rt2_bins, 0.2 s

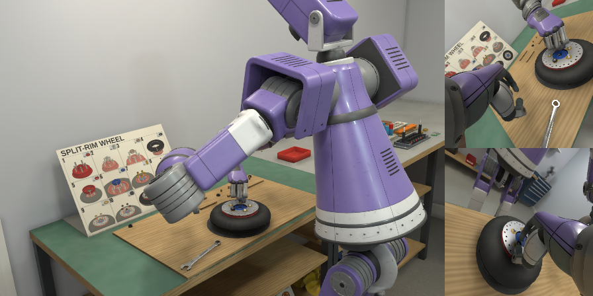R 376 -18 67, -9 12 -99, -86 49 13, 6, tips 17 32 106, 18 62 108, 7 44 74, -10 40 66. L 357 196 122, 0 0 -100, -86 51 0, 9, tips 17 -30 106, 18 -64 108, 6 -43 74, -10 -40 66. Base. Camera -591 967 709, 69 -65 -31, -70 -71 -5

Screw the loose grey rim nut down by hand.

0 128 128 129 130 124 154 238 128 128 128 128 128 128 128 128 128 128 128 128 128 128 128 128 128 128 231 128 128 128 128 128 128 128 128 128 128 128 128 128 128 128
